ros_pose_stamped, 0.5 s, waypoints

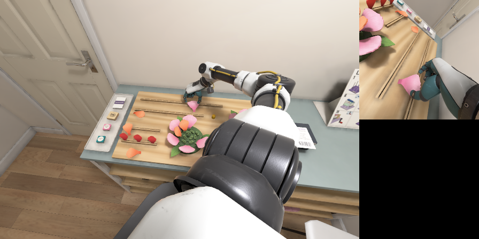R 346 -599 57, -2 -1 -100, 89 46 -3, 37, tips 15 11 124, 15 83 126, 6 43 74, -10 40 66, -21 39 60. Base. Head -53 53. Camera 35 -66 691, 36 -48 -80, -80 -60 0
pose: {position: {x: 0.3458, y: -0.5989, z: 0.0565}, orientation: {x: -0.521, y: -0.854, z: 0.011, w: 0.006}}
gripper: {position: 0.0371}
thumb: {thumb_x: 0.0152, thumb_y: 0.0111, thumb_z: 0.1243}
index: {index_x: 0.0147, index_y: 0.0830, index_z: 0.1257}
middle: {middle_x: 0.0057, middle_y: 0.0433, middle_z: 0.0742}
ring: {ring_x: -0.0096, ring_y: 0.0402, ring_z: 0.0662}
little: {little_x: -0.0209, little_y: 0.0391, little_z: 0.0597}
base: {forward: 0.0000, left: 0.0000, turn_left: 0.000}
head: {pan: -0.926, tilt: 0.919}

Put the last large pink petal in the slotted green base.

pose: {position: {x: 0.3463, y: -0.5982, z: 0.0384}, orientation: {x: -0.523, y: -0.852, z: 0.012, w: 0.007}}
gripper: {position: 0.0383}
thumb: {thumb_x: 0.0152, thumb_y: 0.0100, thumb_z: 0.1243}
index: {index_x: 0.0146, index_y: 0.0834, index_z: 0.1256}
middle: {middle_x: 0.0054, middle_y: 0.0434, middle_z: 0.0743}
ring: {ring_x: -0.0097, ring_y: 0.0409, ring_z: 0.0660}
little: {little_x: -0.0204, little_y: 0.0392, little_z: 0.0597}
